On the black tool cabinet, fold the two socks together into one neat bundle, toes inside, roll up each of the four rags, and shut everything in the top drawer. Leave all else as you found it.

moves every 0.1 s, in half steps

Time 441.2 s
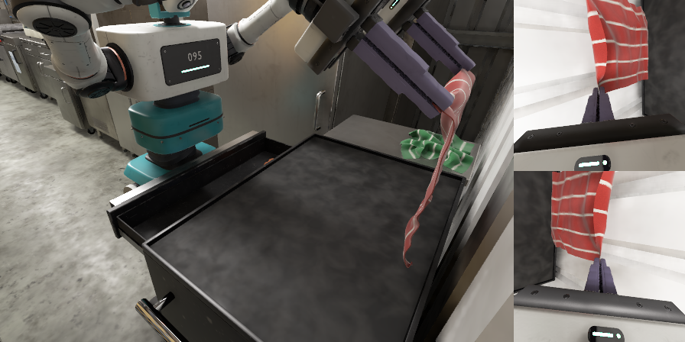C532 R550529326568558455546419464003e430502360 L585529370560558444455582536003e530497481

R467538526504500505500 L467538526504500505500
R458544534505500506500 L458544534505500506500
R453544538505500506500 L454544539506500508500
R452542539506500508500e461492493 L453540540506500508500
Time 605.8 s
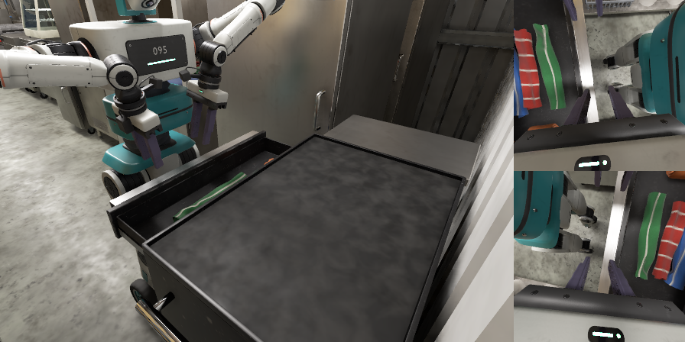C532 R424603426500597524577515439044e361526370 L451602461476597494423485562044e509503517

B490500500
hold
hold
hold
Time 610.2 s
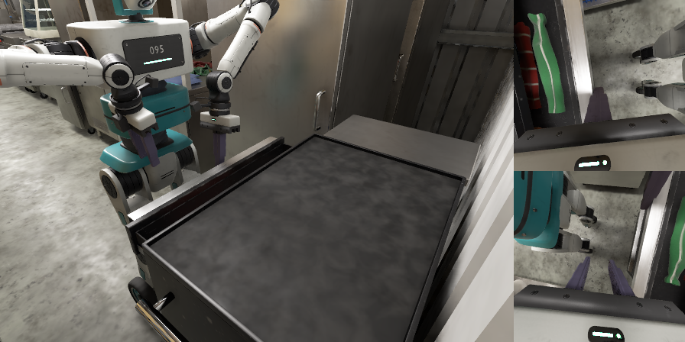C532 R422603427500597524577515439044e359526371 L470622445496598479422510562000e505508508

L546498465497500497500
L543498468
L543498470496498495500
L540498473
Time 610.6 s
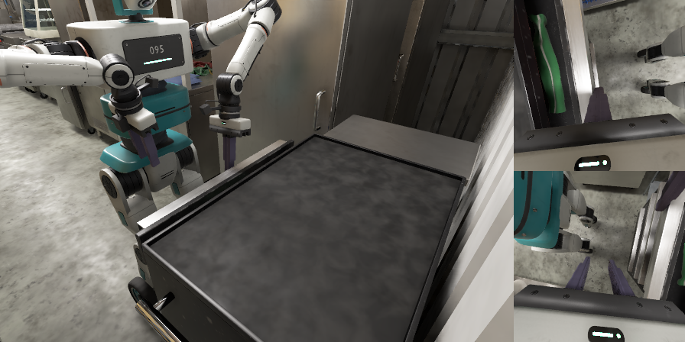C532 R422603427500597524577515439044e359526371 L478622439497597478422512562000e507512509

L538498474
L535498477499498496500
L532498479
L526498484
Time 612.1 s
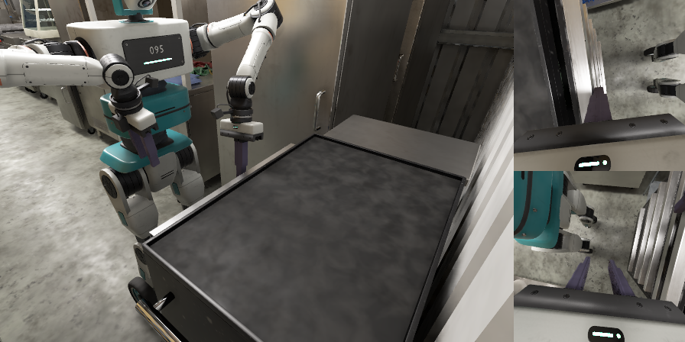C532 R422603427500597524577515439044e359526371 L487622432498597477423513562000e508516508

L515498493
L515498493
L517498492
L515498493
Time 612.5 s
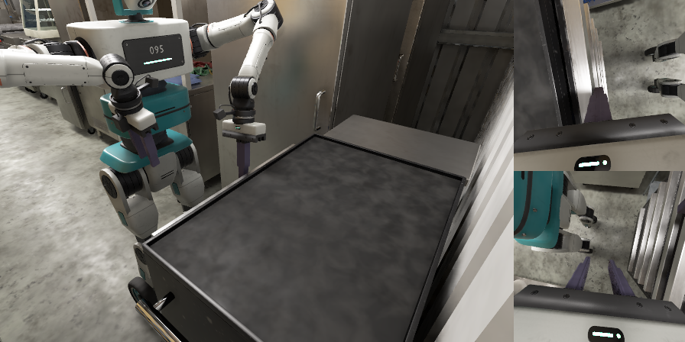C532 R422603427500597524577515439044e359526371 L489622430498597477422513562000e508517507

L515498493
L512498493
L509500492
L507500492
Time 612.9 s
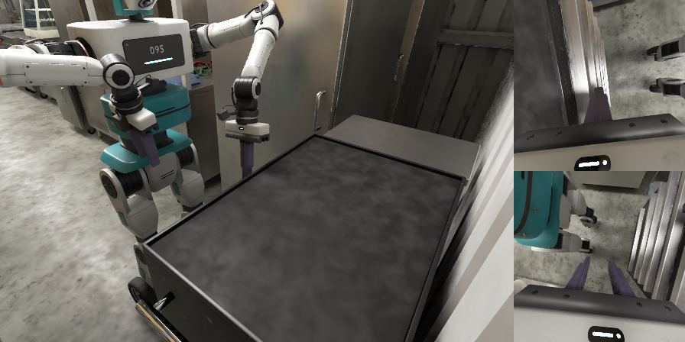C532 R422603427500597524577515439044e359526371 L492622429499597477422514561000e508518507

L507500492
L508500494
L508500494
L509500492
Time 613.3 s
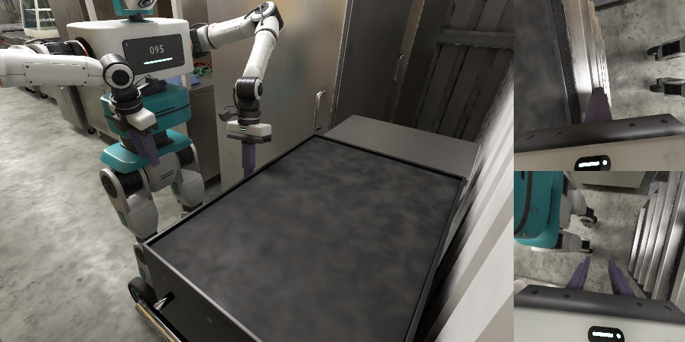C532 R422603427500597524577515439044e359526371 L493622428499597477422513561000e508519507

L512500490
L516500487
L519500485
L502502499500500500500
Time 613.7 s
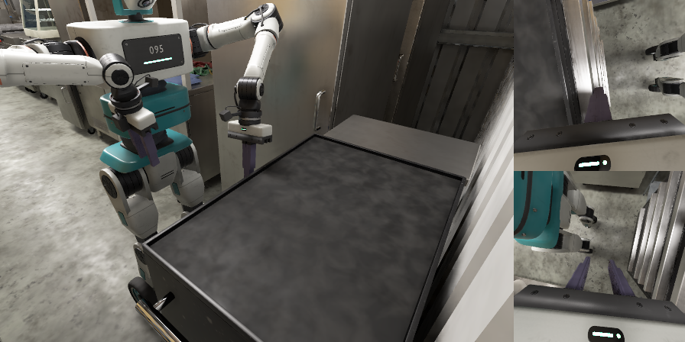C532 R422603428500597524577515439044e359526371 L493622428497598479423512562000e509520507

L502502499497498497500
L503502497497498497500
L503498497
hold
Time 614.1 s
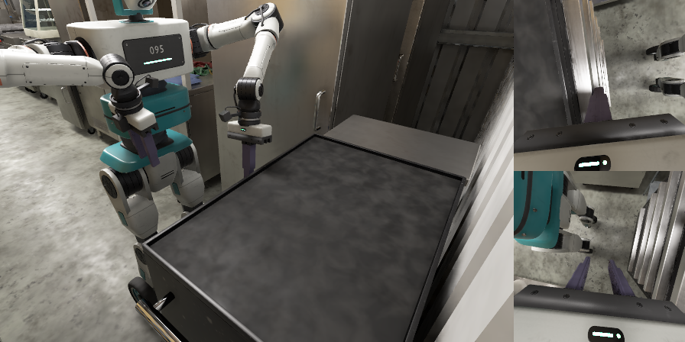C532 R422603427500597524577515439044e359526371 L493622428498598478422512562000e509520507

hold
R500500500500500500504 L497498503497500500500
R500500500500500500512 L489496509
L479496519
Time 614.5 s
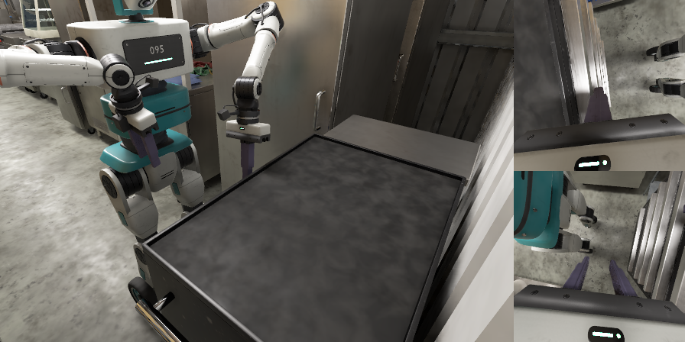C532 R422603427500597524577515439056e359526371 L491621429498597477423513562000e509519508

R500500500500500500517 L476496524500498500510
L474492531501498502500
R500500500500500500514 L473488537502500506530
L477480544503500507500
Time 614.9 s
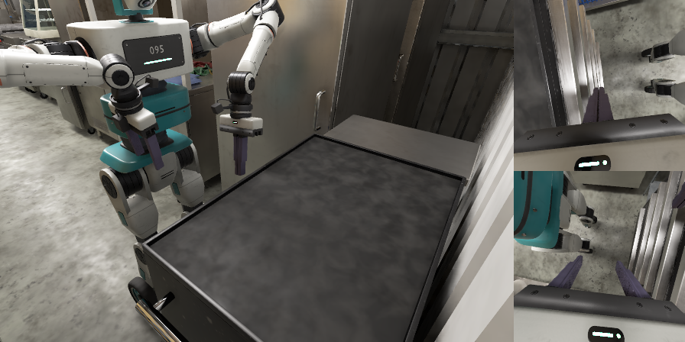C532 R422603427500597524577515439081e359526371 L486619436496597477422511561012e509515511

R500500500500500500513 L480474555506500508540
L482470563508500507527e508474548
R500500500500500500511 L483468568508500509530e507476553
L484468569508500509500
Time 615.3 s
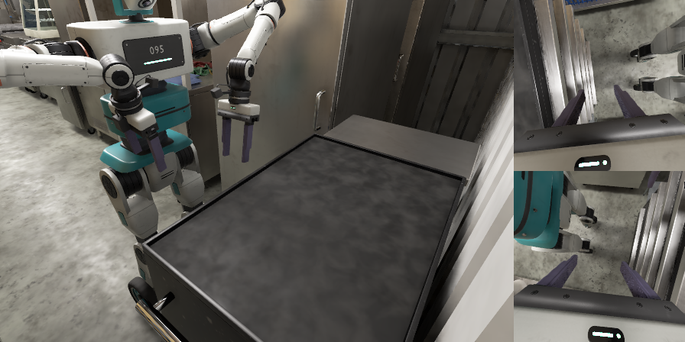C532 R422603427500597525577515439105e359526371 L482612450490598482421504561071e511510522

R500500500500500500509 L482470571508502509523
L480472570508502509500
R500500500500500500509 L478472572509500508524
L478472574509500508500
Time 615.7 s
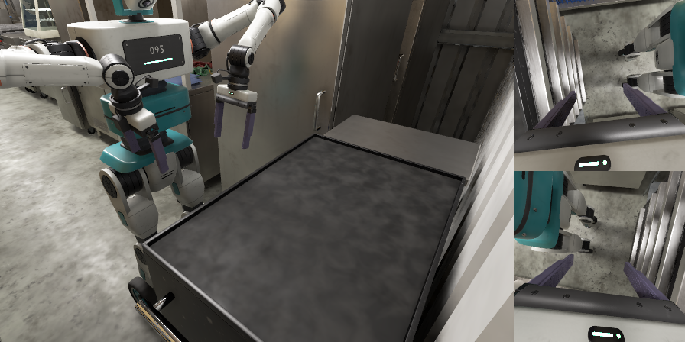C532 R422603427500597525577515439123e359526371 L477606466484598487421496562116e512507536

R500500500500500500505 L479474573508500509514
L482478563506500508500
L486484547507500505500e496494539
L492492525e495492517
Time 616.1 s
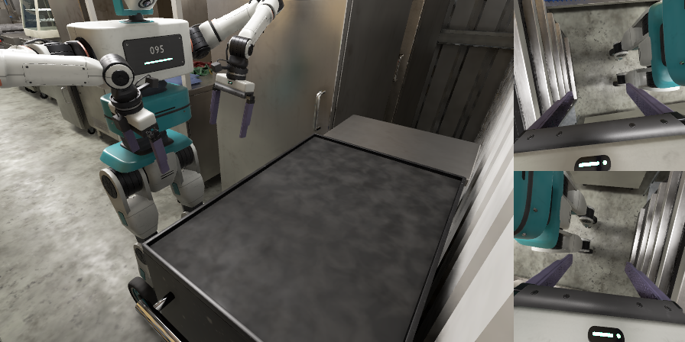C532 R422603427500597525577516439128e359526371 L473601478480597490422490561128e512506549

L498498507
hold
hold
L500500500
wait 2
R500498500
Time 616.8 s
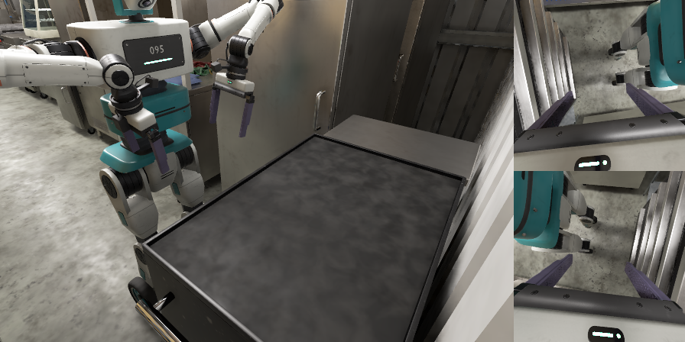C532 R422603427500597525577515439128e359526371 L473601479479597491422489561128e512506549

hold
hold
hold
hold
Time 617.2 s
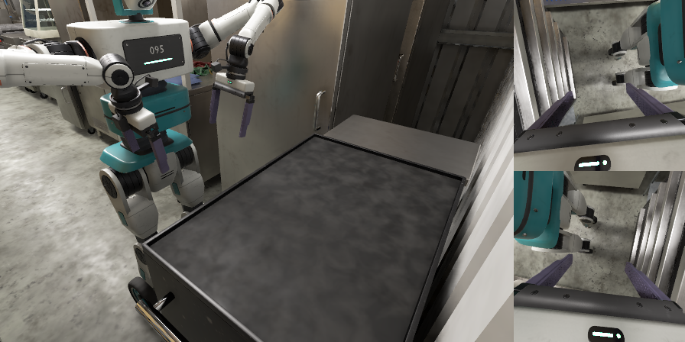C532 R422602427500597525577515439128e359526371 L473601479480597491422489561128e512506549

hold
hold
hold
hold
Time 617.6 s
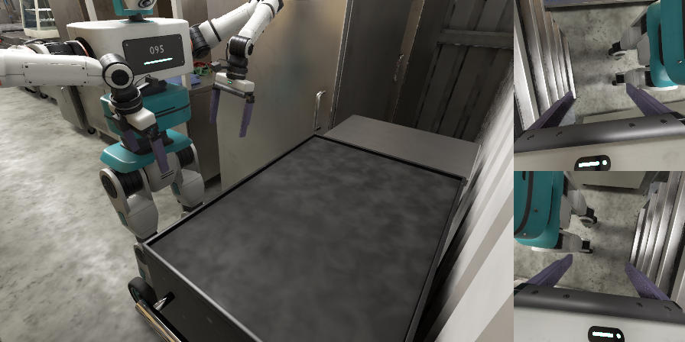C532 R422603427500597525577515439128e359526371 L473601479480597491422489561128e512506549

done
